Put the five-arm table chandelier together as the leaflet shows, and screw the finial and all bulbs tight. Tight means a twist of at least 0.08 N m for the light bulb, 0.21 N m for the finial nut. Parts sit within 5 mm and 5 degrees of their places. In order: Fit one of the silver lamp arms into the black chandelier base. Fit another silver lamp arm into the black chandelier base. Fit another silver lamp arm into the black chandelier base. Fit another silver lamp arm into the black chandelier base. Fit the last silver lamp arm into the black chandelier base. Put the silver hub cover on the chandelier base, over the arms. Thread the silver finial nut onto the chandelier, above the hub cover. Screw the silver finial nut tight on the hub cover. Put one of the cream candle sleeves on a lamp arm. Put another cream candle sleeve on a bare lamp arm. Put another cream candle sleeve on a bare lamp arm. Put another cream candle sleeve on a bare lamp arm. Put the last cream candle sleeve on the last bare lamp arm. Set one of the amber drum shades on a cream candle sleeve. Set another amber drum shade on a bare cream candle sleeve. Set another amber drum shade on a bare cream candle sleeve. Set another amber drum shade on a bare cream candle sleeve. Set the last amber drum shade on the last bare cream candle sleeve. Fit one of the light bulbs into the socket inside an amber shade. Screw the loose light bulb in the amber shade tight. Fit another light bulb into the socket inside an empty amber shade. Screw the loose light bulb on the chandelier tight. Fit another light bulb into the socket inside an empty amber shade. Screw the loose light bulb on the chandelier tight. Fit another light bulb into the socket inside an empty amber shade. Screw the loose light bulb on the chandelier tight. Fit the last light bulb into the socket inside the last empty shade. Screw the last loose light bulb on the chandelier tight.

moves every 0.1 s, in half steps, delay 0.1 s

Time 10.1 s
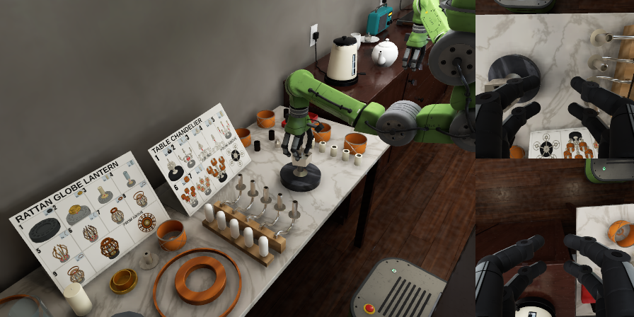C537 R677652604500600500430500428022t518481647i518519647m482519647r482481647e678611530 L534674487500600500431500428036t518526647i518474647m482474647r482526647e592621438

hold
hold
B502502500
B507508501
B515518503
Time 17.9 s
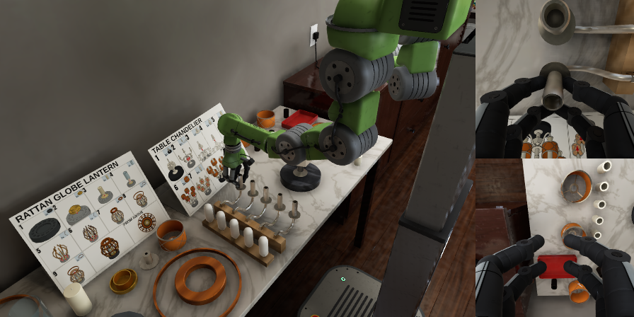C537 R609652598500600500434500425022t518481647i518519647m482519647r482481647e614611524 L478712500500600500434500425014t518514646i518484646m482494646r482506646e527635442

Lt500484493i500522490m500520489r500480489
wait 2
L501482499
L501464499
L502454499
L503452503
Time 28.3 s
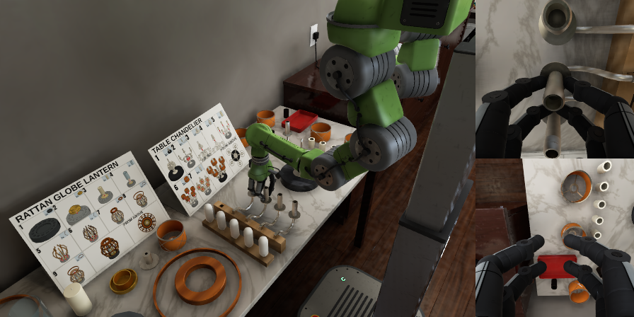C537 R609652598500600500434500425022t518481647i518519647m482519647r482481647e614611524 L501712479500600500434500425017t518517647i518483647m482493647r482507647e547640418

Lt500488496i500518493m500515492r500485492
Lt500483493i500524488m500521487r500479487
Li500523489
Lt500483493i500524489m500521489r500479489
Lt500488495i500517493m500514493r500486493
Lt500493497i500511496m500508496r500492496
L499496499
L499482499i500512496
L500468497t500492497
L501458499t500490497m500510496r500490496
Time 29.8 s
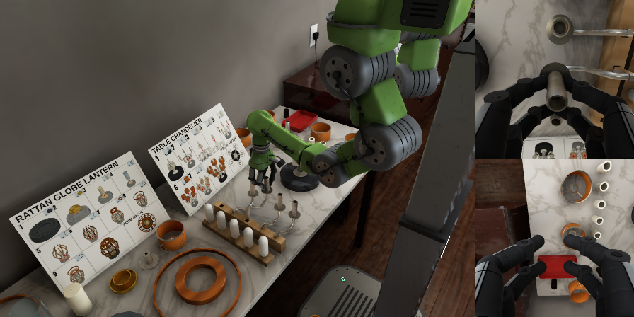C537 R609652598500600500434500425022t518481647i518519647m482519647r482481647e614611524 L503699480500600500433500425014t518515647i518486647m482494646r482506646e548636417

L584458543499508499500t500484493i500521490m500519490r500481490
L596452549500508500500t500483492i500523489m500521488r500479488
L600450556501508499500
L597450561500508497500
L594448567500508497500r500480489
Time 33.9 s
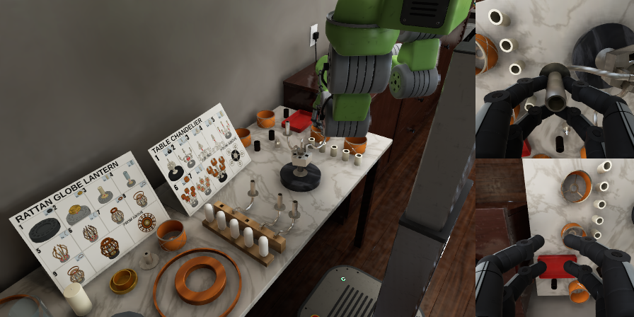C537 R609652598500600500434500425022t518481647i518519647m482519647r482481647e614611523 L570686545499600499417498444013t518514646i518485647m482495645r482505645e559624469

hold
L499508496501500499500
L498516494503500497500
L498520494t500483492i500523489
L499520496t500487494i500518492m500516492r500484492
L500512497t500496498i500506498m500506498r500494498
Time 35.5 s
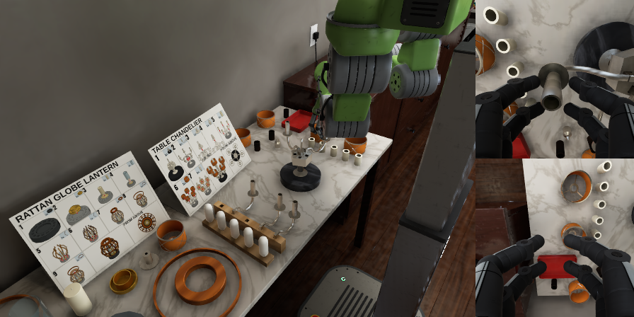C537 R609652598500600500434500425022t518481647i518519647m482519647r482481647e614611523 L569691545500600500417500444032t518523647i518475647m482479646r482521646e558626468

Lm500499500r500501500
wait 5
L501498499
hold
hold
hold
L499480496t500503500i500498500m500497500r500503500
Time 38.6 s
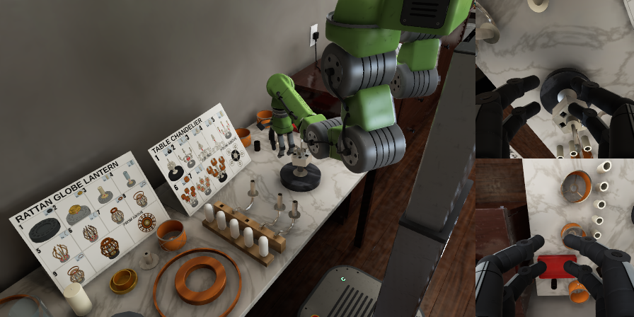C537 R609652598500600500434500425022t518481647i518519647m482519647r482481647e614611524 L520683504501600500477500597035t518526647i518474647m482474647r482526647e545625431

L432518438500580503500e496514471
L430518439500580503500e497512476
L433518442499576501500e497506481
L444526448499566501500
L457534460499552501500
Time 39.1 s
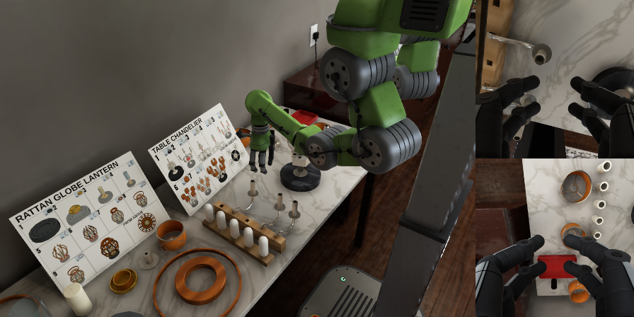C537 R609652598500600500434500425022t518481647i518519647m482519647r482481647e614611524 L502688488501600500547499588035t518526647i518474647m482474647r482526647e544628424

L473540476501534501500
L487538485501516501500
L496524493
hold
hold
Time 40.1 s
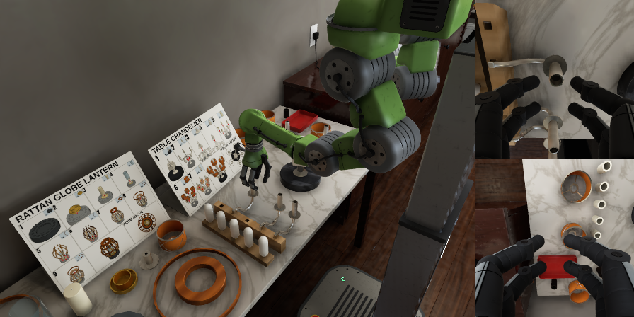C537 R609652598500600500434500425022t518481647i518519647m482519647r482481647e614611524 L497702484500600500566501575035t518526647i518474647m482474647r482526647e544631423

L500550497
L502538496
L501518499
hold
L500500497
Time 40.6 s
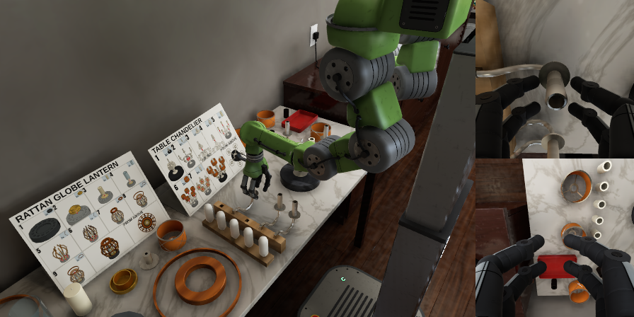C537 R609652598500600500434500425022t518481647i518519647m482519647r482481647e614611524 L497712484500600500567500574035t518526647i518474647m482474647r482526647e543635423

Lt500497500i500503500m500503500r500497500
Lt500495500i500506500m500505500r500495500
Lt500495500m500505500r500495500
Lt500495500i500506500m500505500r500495500
Lt500495500i500506500m500505500r500495500
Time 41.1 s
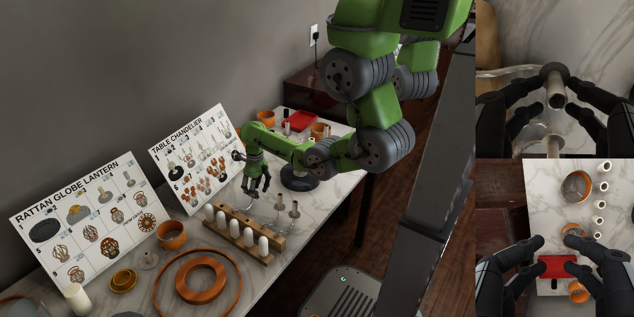C537 R609652598500600500434500425022t518481647i518519647m482519647r482481647e614611524 L497712484499600500567500574025t518521647i518479647m482479647r482521647e543635423

Lt500495500i500506500m500505500r500495500
Lt500495500i500506500m500505500r500495500
Lt500499500i500501500m500505500r500495500
Lm500505500r500495500
Lm500505500r500495500
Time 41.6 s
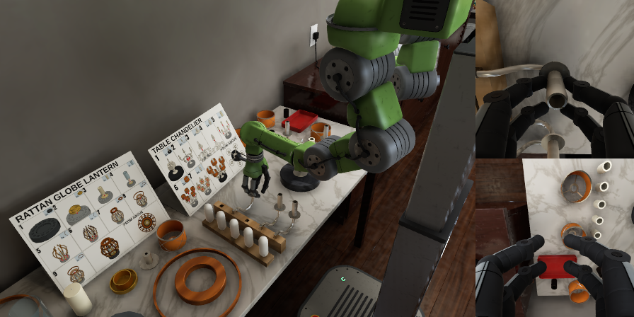C537 R609652598500600500434500425022t518481647i518519647m482519647r482481647e614611524 L497712484499600500567500574017t518516647i518484648m482486647r482514647e543635423

Li500501499m500505500r500495500
Lm500506500r500495500
Lm500506500r500494500
Lt500496499i500506498m500504498r500496498
Lt500490496i500515494m500511493r500488493
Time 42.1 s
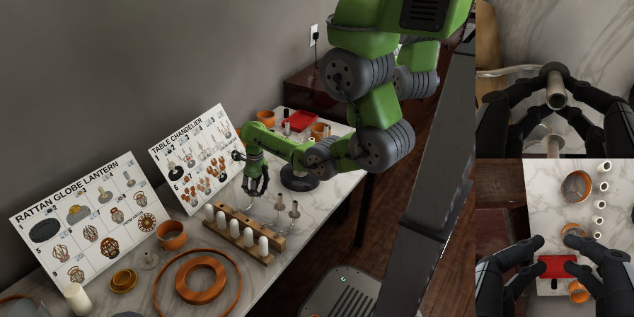C537 R609652598500600500434500425022t518481647i518519647m482519647r482481647e614611524 L497712484499600500567500574016t518516647i518484647m482493647r482507647e543635423

Lt500484493i500523490m500519489r500481489
Lt500483493i500524489m500520489r500480489
Lt500484493
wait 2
L500482497t500491496i500514495m500510495r500490495
L500466497t500493498i500511497m500507497r500493497
L501456499t500493497i500513495m500509496r500491496
L503454500500498500500t500491497i500516494m500511495r500489495
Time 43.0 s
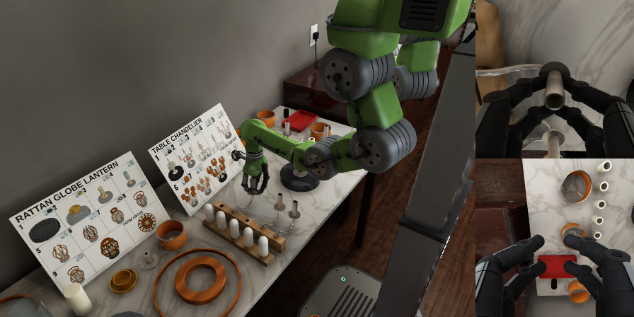C537 R609652598500600500434500425022t518481647i518519647m482519647r482481647e614611524 L496709483499600500567500574014t518514646i518484647m482494645r482506645e544634423

L504454507499490498500t500489495i500518492m500514493r500486493
L505456514500478500500t500487495i500520491m500516492r500484492
L508464525500460500500t500487494i500521490m500517491r500483491
L512468535500446500500t500486494i500523489m500519490r500481490
L513470545500434500500t500485493i500524488m500520489r500480489
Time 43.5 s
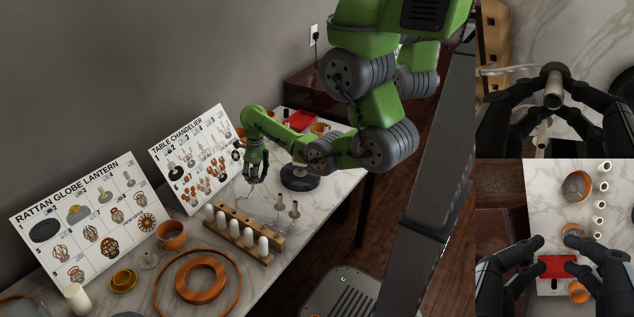C537 R609652598500600500434500425022t518481647i518519647m482519647r482481647e614611524 L498698487499600500553500585013t518514646i518485647m482495645r482505645e543631424

L515468551500426500500
L517468552500422500500
L518466554501420499500
L518468551503420500500
L517466552501420501500e490488540
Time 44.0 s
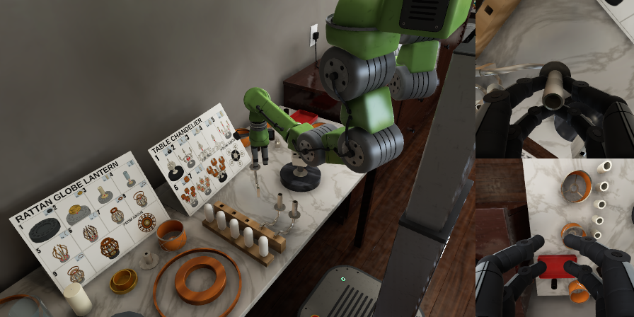C537 R609652598500600500434500425022t518481647i518519647m482519647r482481647e614611524 L502690501500600500488500599013t518514646i518485647m482495645r482505645e540631433

L517466552500420500500
L517466552501422499500
L518468551503422500500
L517466552503420500500
L517468549501424501500
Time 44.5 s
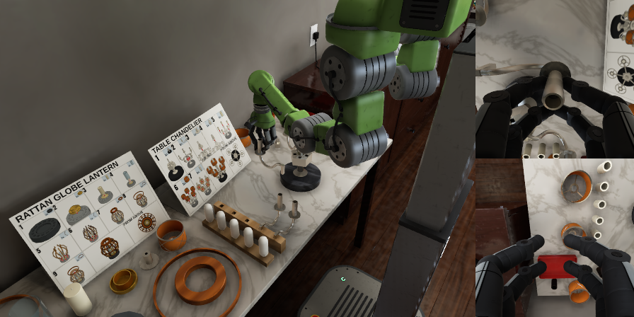C537 R609652598500600500434500425022t518481647i518519647m482519647r482481647e614611524 L506681515499600500424499565013t518514646i518485647m482495645r482505645e537628445

L516472545500430500500
L513486536501442499500
L508502527503454500500
L506518516503470500500
L504528507501484499500
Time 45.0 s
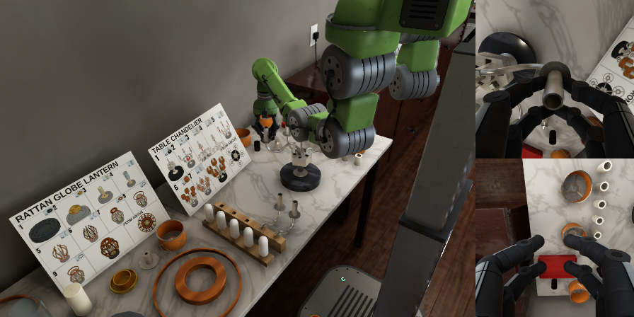C537 R609652598500600500434500425022t518481647i518519647m482519647r482481647e614611523 L510677527498600500401499512013t518514646i518485647m482495645r482505645e536627455

L501520501500494500500
hold
hold
hold
L499502496502498496500
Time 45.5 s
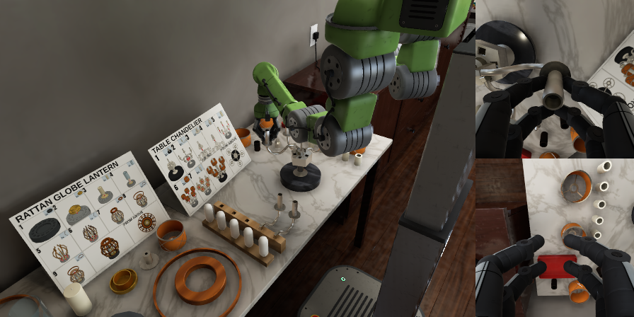C537 R609652598500600500434500425022t518481647i518519647m482519647r482481647e614611523 L510681529498600500400498504013t518514646i518485647m482495645r482505645e536628456

L498506494501498492500
L498512494
L499516496
L500518497
L501516499
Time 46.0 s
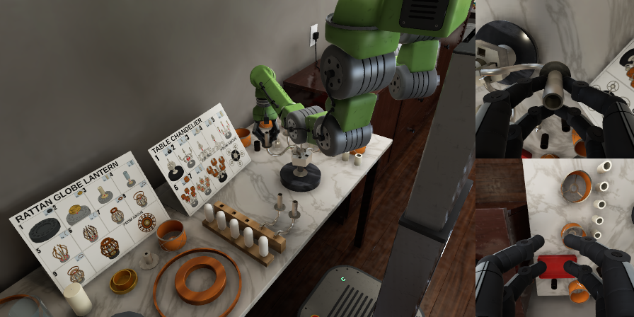C537 R609652598500600500434500425022t518481647i518519647m482519647r482481647e614611524 L510684528502600500400502503013t518514646i518485647m482495645r482505645e535629456

L503508497
L500502497
hold
hold
L500506497
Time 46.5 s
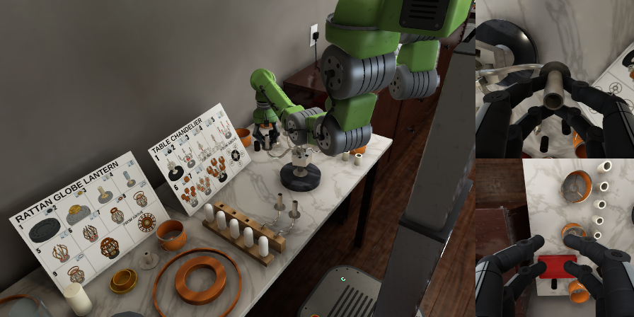C537 R609652598500600500434500425022t518481647i518519647m482519647r482481647e614611524 L510686529502600500400502503013t518514646i518485647m482495645r482505645e535630456

L502514496
L502520496
L500518497t500489496i500519492m500515493r500485493
L500510497t500496499i500507498m500505498r500495498
L500502497t500501500i500499500m500499500r500501500
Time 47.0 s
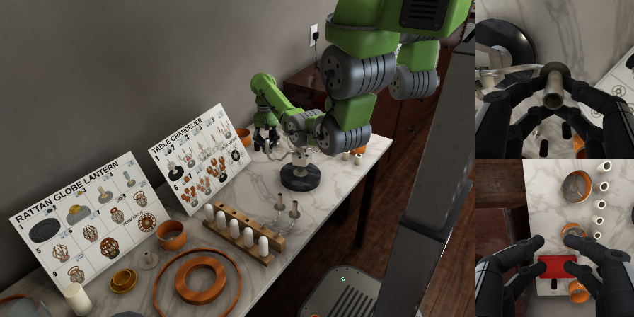C537 R609652598500600500434500425022t518481647i518519647m482519647r482481647e614611524 L510691528502600500400502503013t518514646i518485647m482495645r482505645e535632456

Li500499500m500499500r500501500
Lt500501499i500498499m500499499r500501499
Lt500502499i500498499m500498499r500502499
Lt500505500i500495500m500493500r500507500
Lt500509500i500493500m500486501r500514501
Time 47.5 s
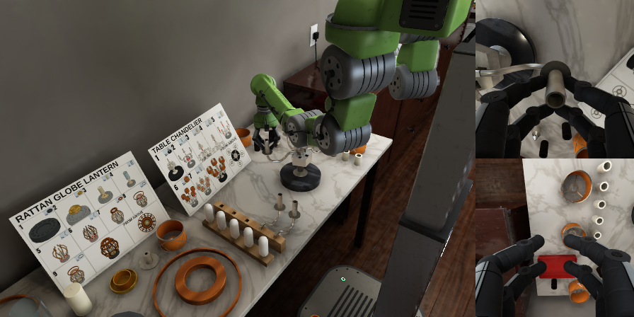C537 R609652598500600500434500425022t518481647i518519647m482519647r482481647e614611524 L510691528502600500400502503019t518517646i518482646m482492645r482508645e535632456

Lt500507500i500496500m500487501r500513501
Lt500502500m500491501r500509501
Lt500498500
hold
hold
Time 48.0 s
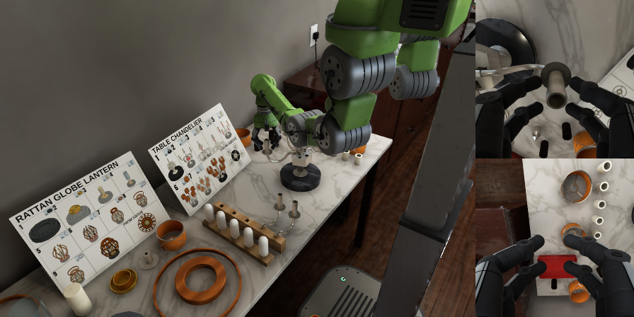C537 R609652598500600500434500425022t518481647i518519647m482519647r482481647e614611524 L510691528502600500400502503030t518523646i518477646m482478647r482522647e535632456

hold
L500480497t500503500i500497500m500496500r500504500
L500460497
L500442497
L502436496m500499500r500501500
L502444487500496500500
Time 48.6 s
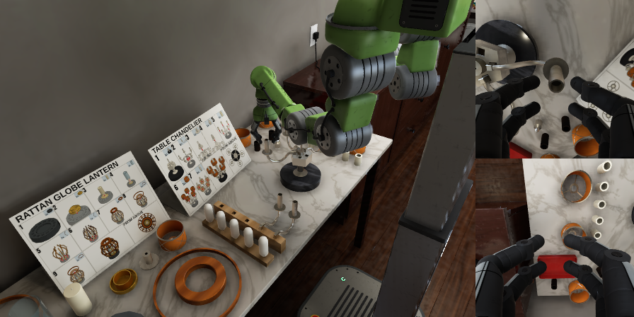C537 R609652598500600500434500425022t518481647i518519647m482519647r482481647e614611524 L510682528502600500400502503035t518526646i518474647m482474647r482526647e535630456

L504460475499492501500
L510484451499484501500
L514502429500476500500
L519516406499466499500
L523522389497460500500
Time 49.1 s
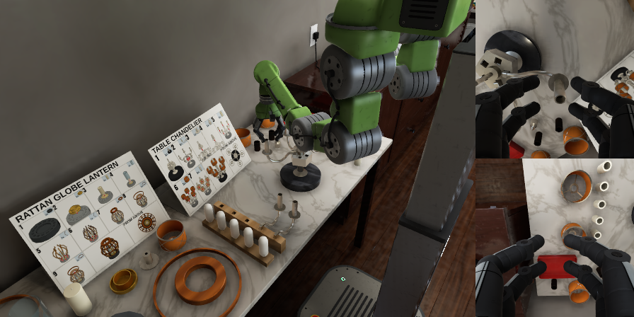C537 R609652598500600500434500425022t518481647i518519647m482519647r482481647e614611524 L513676517501600501401501489036t518526646i518474647m482474647r482526647e538630448

L524528382497458500500
L525528380497458500500e539524393
L525528380497456500500e542518394
L525528380497456500500e545514394
L526530381497456500500
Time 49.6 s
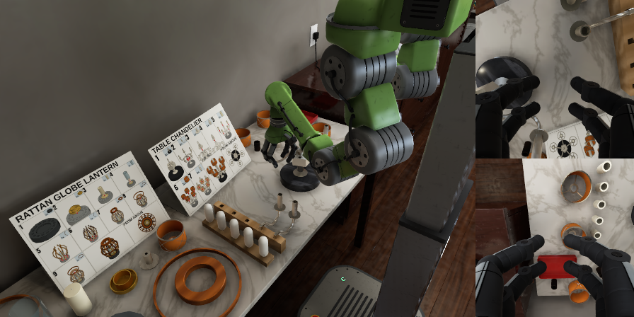C537 R609652598500600500434500425022t518481647i518519647m482519647r482481647e614611524 L519683486500600501413501451036t518526646i518474647m482474647r482526647e548638420

L524530385499458501500
L522536398499464501500
L518542418497472500500
L510546448497482500500
L504542475
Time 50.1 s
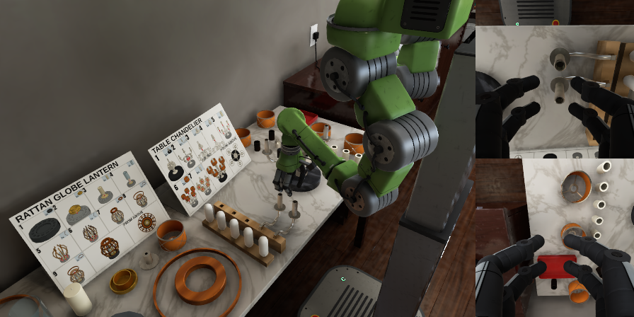C537 R609652597500600500434500425022t518481647i518519647m482519647r482481647e614611524 L525692461500600500432500426036t518526646i518474647m482474647r482526647e561640395

L502524490500496500500
L502508496500498500500
L500500497
hold
L500502497
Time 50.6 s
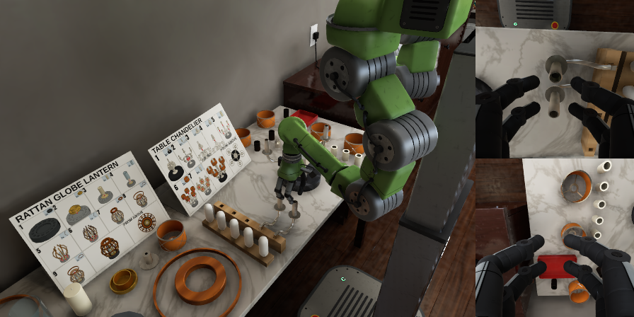C537 R609652598500600500434500425022t518481647i518519647m482519647r482481647e614611524 L525697459500600500434500425036t518526646i518474647m482474647r482526647e563641392

L497518497500502500500
L496536498
L496550498
L497554497
L500548497
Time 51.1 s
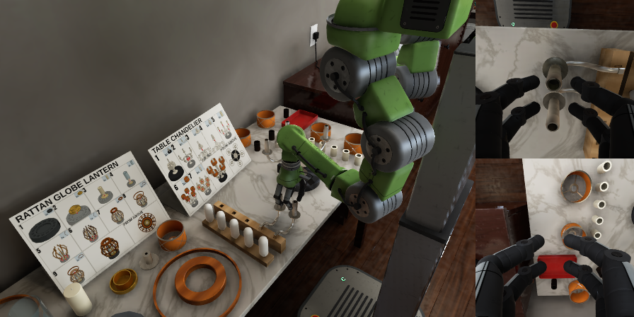C537 R609652598500600500434500425022t518481647i518519647m482519647r482481647e614611524 L524705459500600500434500425036t518526646i518474647m482474647r482526647e563643392

L501538499
L501520499
L500506497
hold
Lt500498500i500503500m500503500r500497500
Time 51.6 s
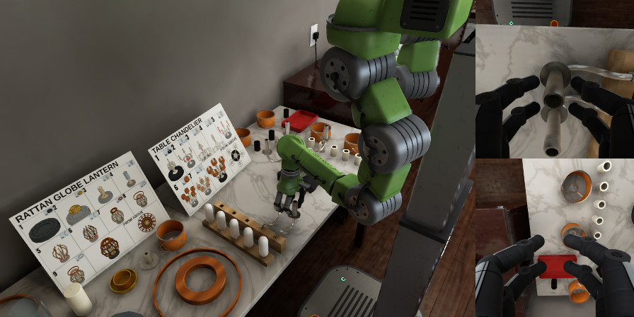C537 R609652598500600500434500425022t518481647i518519647m482519647r482481647e614611524 L524712459500600500434500425036t518526646i518474647m482474647r482526647e563645392

Lt500496500i500505500m500505500r500495500
Lt500496500i500505500m500505500r500495500
Lt500496500i500505500m500505500r500495500
Lt500496500i500505500m500505500r500495500
Lt500496500i500505500m500505500r500495500
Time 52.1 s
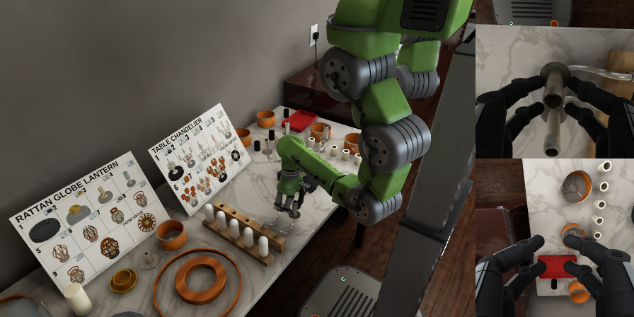C537 R609652598500600500434500425022t518481647i518519647m482519647r482481647e614611524 L524712459500600500434500425025t518521646i518480647m482480647r482520647e563645392

Lt500496500i500505500m500505500r500495500
Lt500496500i500505500m500505500r500495500
Lt500496500i500500499m500505500r500495500
Lt500501500i500500499m500505500r500495500
Lm500505500r500495500
